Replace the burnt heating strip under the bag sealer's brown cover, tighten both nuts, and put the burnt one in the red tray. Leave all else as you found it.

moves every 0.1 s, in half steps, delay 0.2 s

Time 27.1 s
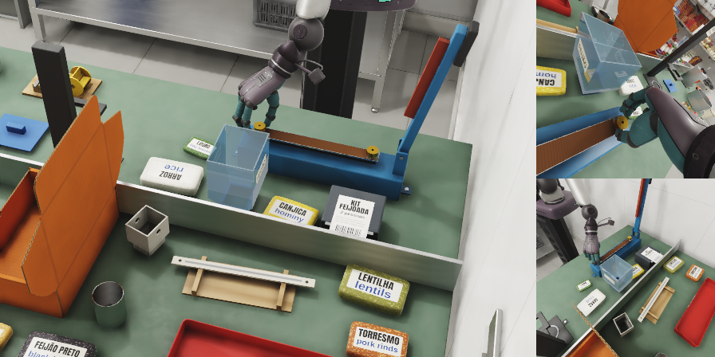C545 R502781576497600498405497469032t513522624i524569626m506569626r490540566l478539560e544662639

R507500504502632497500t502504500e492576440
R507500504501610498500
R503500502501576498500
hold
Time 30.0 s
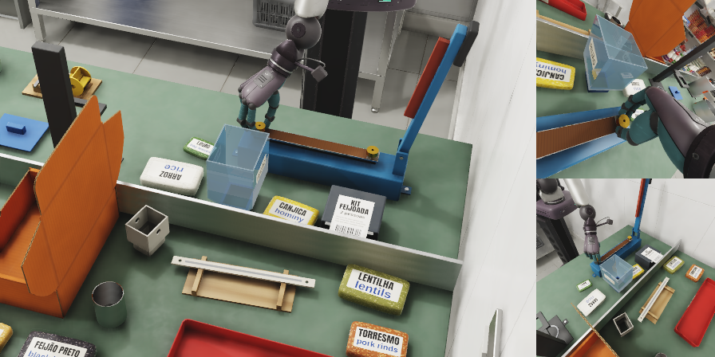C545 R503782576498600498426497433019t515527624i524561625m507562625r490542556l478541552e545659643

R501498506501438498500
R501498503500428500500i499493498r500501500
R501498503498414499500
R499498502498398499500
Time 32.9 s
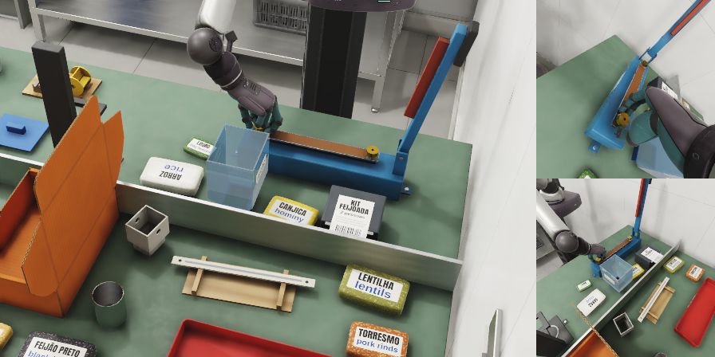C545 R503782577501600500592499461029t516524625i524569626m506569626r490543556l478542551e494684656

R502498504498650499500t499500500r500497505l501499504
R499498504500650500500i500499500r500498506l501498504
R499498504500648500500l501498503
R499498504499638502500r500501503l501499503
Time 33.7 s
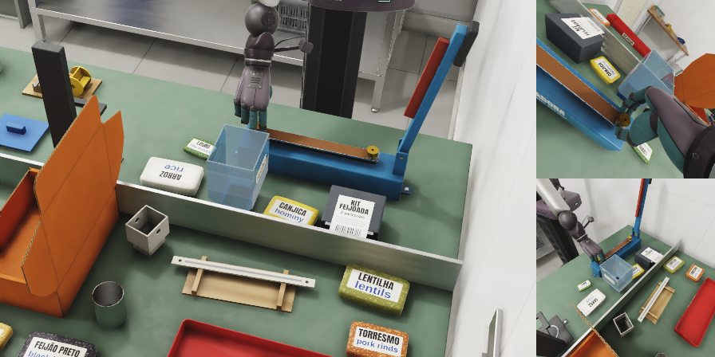C545 R503783577501600499472499404029t515525625i524569626m506569626r490540566l479538559e517661656

R499492502499582504500e643492435
R498492499498586503500e588502455
R499494497499604502500m500500499e540514466
R502498501500624500500
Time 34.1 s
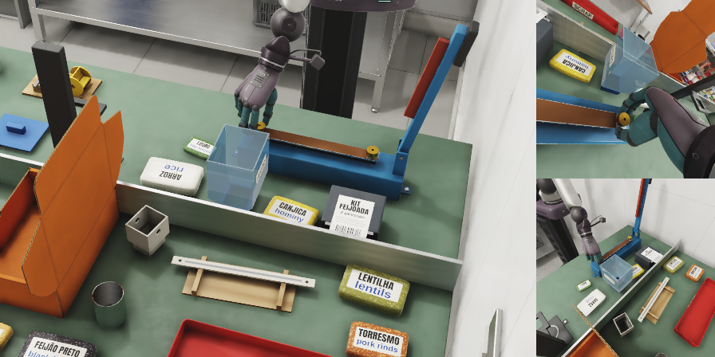C545 R502782576499600498433498426029t515524625i524569626m506569626r490540566l479539559e538658646

R504502505503640499500
R508504506504646498500t501503499
R509502504504648498500t501504499
R511502502502642497500
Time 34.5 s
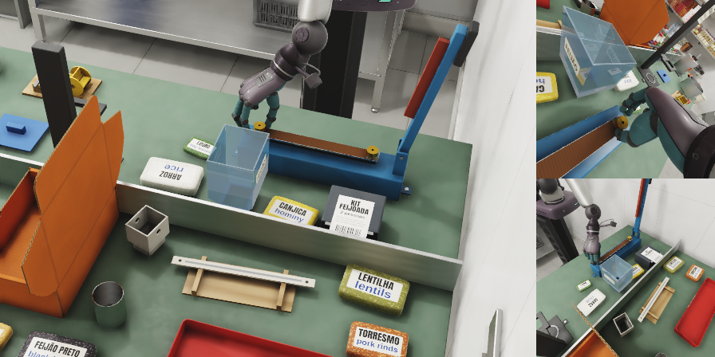C545 R501782576498600499401497484032t514522625i524569626m506569625r490540566l479539559e540663640

R508500503501626498500t501503500
R506500502501600498500t502503500
R504500501501564498500
Rt501501500
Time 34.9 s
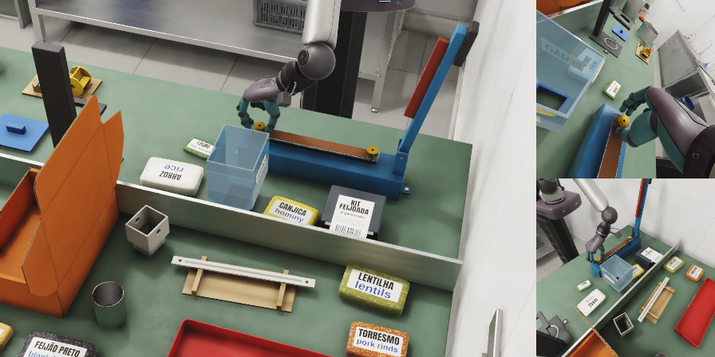C545 R503782577498600501414498550029t515525624i524569626m506569625r490540566l479539559e539673631

R502498501500514500500t500499500
hold
Rt499499500
R499500502
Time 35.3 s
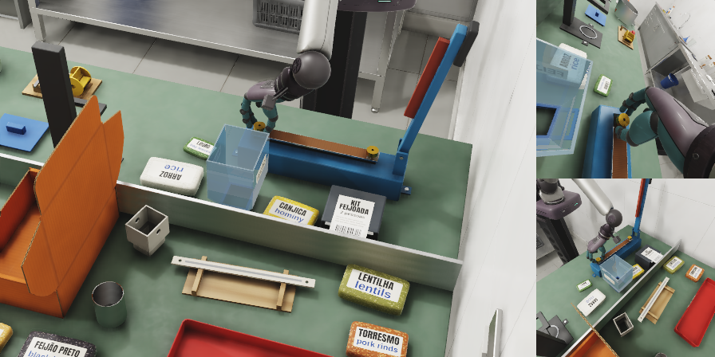C545 R503782577499600501422499563029t516525624i524569626m506569625r490540566l479539559e538676630

Rt500504500i500494499m500496500
Rt500504500
Rt500504500i500494500m500496500
Rt500499500i500501500m500496500
Rm500496500
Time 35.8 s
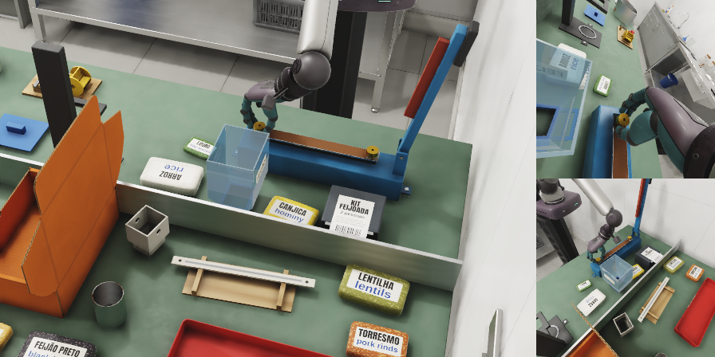C545 R503782577499600501422498563023t515527624i524564625m506566625r490540566l479539559e538676629

Rm500496500
Rt500506499i499496499m500499499
Rt501510498i499494499m500498498r500500497l500500498
R502498501500490500500t501508499i499495500m500499499
R499498502500466500500t501508498m500497499r500500497l501500497
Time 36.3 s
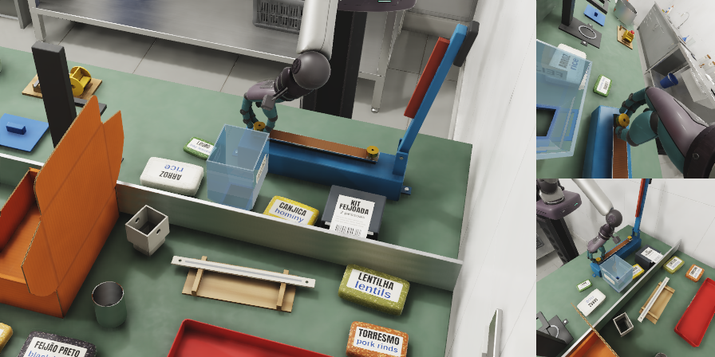C545 R503782577499600501422498563022t515527624i524564625m507564625r490540566l479539559e538676629

R499498502500434500500t501509498i499495499m499496499r500500497e515460524
R499498502500400500500r500500497l501501498
R499498502500376500500r500500497l500500498
R501498503500360500500r500500497l500500498
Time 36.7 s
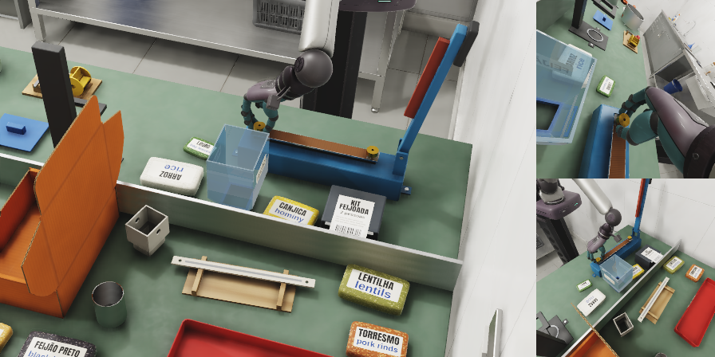C545 R503782577499600501412498547020t515528624i524563626m506563625r490540562l479539556e540671632

R501498503500354500500t500510498l500500498
R501498503499352502500t500512497i500495499m501497499r500501498l500501498
R501498503500356500500t500514496i500495498m501496498r500501498l500501498
R503500507500368500500t500516496e457472550
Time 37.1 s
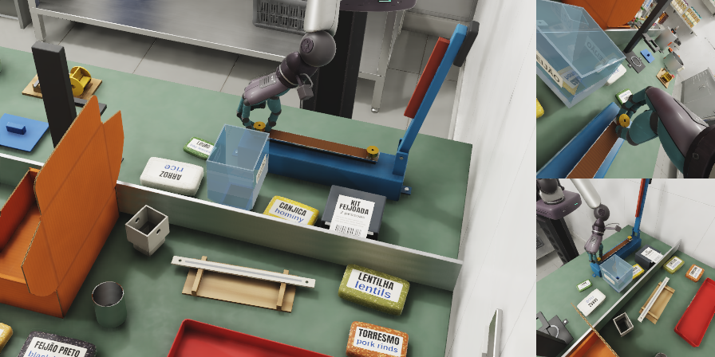C545 R502782576498600500402498478020t515527625i523562625m506562625r490540559l479540553e539661642

R503500507501382498500i499497499r500501499l500501499e412486559
R502500508501388498500l500501499
R501500506501384498500t500515496i499496499r499501499
R498498503499376497500t499513496i499494498r499501499
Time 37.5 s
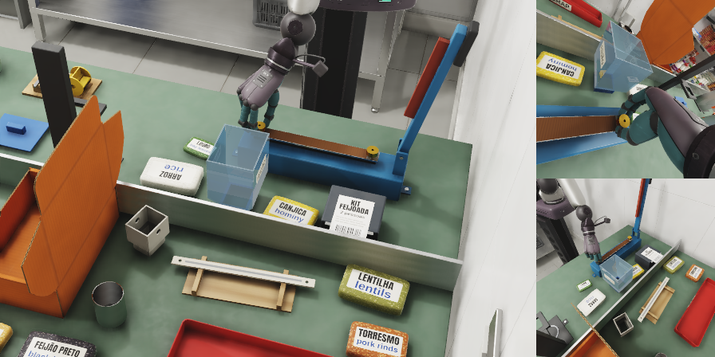C545 R503782576498600499438498421019t516528624i524562625m507563624r490541557l478541552e530658650

R498498503498366499500e347556580
R496498502497358498500
R496498502497352498500
R496498502497350498500
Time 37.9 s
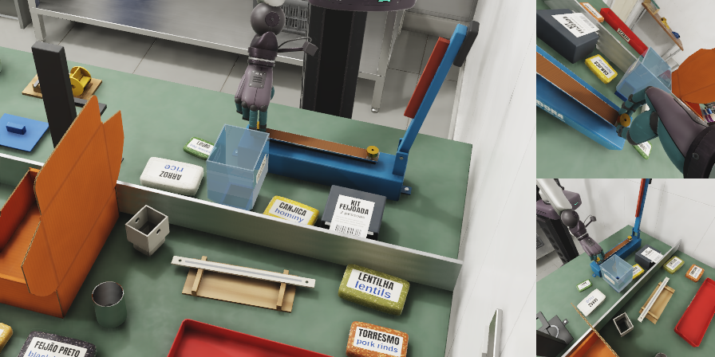C545 R503782577500600500498500400019t514529624i524562625m507564625r490542556l478542551e508664661

R495498504498350499500e441590470
R496498502498352499500
R496498502498352499500
R496498502499356497500t502514496i499496499r500501500
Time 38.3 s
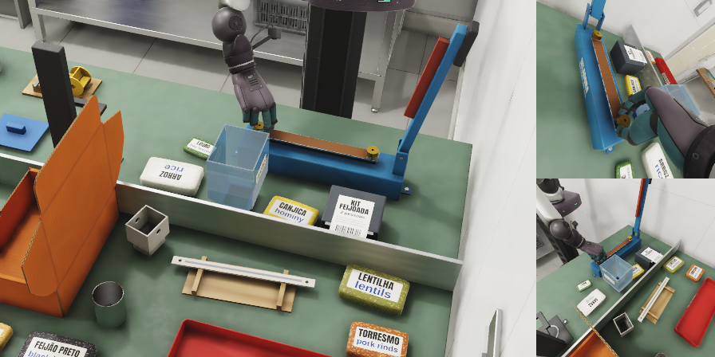C545 R503782577501600499569499427019t514528624i524561625m507563624r490542556l478542551e497676660

R497498501501370498500
R497498501501392498500
R499498502500428500500
hold
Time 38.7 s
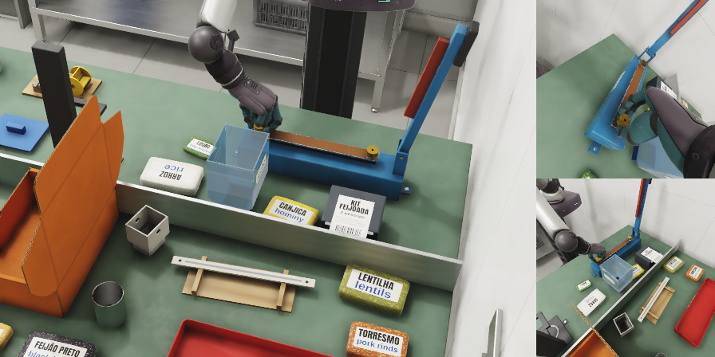C545 R503782577502600500600498492019t515529624i524562625m507564624r490543556l478542551e497690648

R500498500500484500500t500511497m499495499
Rt499508498i499496499m499496500
Rm500496499
hold
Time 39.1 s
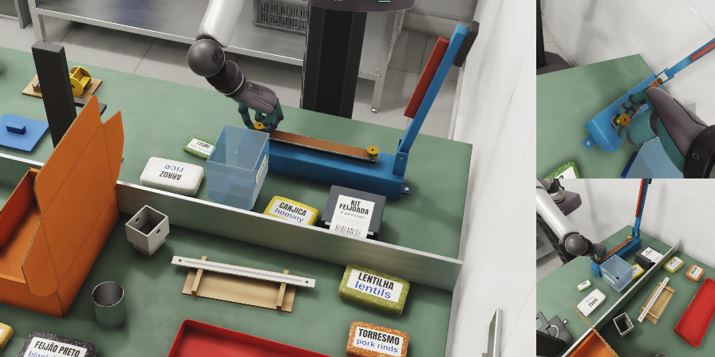C545 R503782577502600500599498516019t515529624i524562625m506564625r490543556l478542551e498693644

Rt499506499i500497499m500497499
R502500501500502500500t500502500i500499500m500499500
R501498503500510500500t500499500i500501500m500501500
R501498503500532500500t500497500i500503500m500504500
R501498503499560502500t500496500i500504500
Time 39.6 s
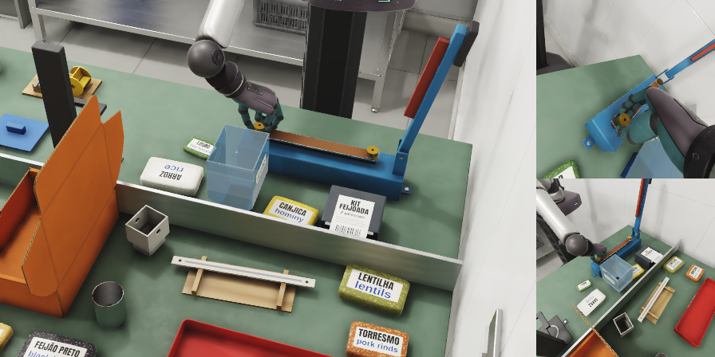C545 R503782577502600500599498515021t516528624i524563626m506565625r490543556l478542551e498693644

R501498503500594500500
R503498502500620500500t500499500
R501498503500638500500i500502500m500501500r500499502l500499504
R502498504500646500500r500498506l500499503
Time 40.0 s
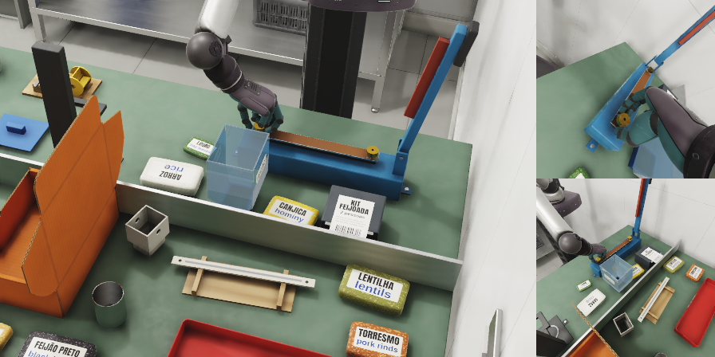C545 R503782576502600500597498477028t515524624i524567626m506568625r490543556l478542551e496686652

R501498503500648500500r500499504l501498506
R502498504500650500500l500500503
R499498504500650500500r500500502l500500503
R501498506499650502500l500500502
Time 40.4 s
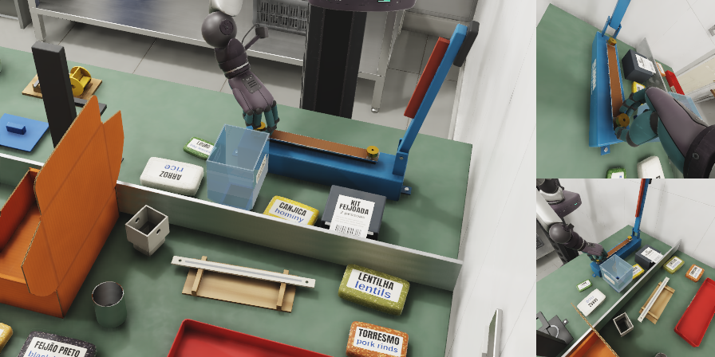C545 R503782576501600499555499416029t515524624i524569626m506569625r490541561l478540556e499672662

R501498506499642502500r500500502
R501500506499634502500r500500502e641440431
R499498504499622502500r500500502l501500501e660454417
R499496504501608503500r500500502e672468413
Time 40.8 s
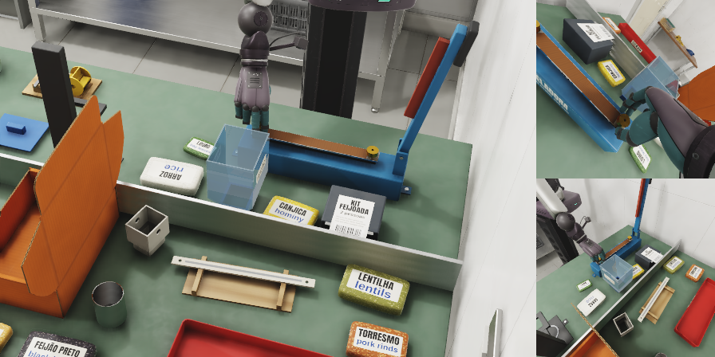C545 R503782577501600499483499401029t515524624i524569626m506569625r490541563l478540558e513662659

R499492502499598504500e654484425
R500492500499598504500r500499501l500499501e610498444
R501494498498612503500r500499501e567514454
R502498501500628500500
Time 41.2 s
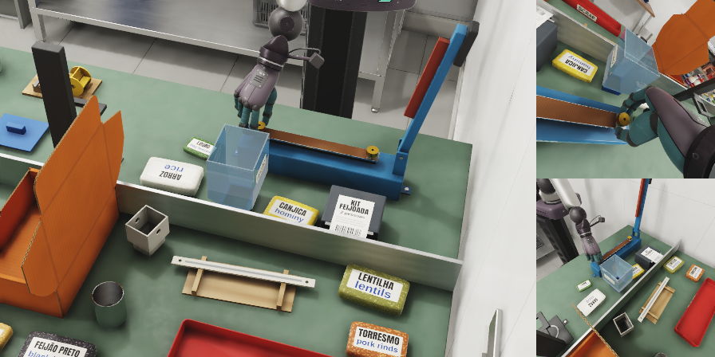C545 R502782576499600498434498425029t515524624i524569626m506569625r490541565l479539559e535658647

R505502503501640498500t500501500
R507502504504646498500
R511502502502648497500t502503500
R509502501502642497500t502504500e505576431
